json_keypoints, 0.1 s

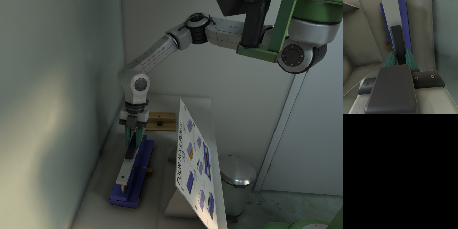R 752 286 149, -9 24 -97, 92 39 1, 28. Base. Camera 303 832 769, 39 -72 -57, -86 -51 5
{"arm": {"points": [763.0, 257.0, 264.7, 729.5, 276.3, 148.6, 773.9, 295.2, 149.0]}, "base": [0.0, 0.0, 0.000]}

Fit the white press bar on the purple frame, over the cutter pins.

{"arm": {"points": [761.0, 255.7, 257.4, 742.1, 280.9, 141.1, 760.7, 288.8, 141.6]}, "base": [0.0, 0.1, 0.000]}
